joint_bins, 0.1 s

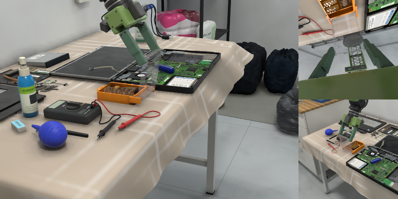R joints -1 58 74 0 81 0, 914 17 122, -54 -1 -84, 2 -100 0, 84. Torso joints 610. Base. Camera 512 881 386, 40 -84 -37, -91 -42 -3

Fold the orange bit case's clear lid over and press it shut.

128 136 112 127 151 129 201 128 128 128 128
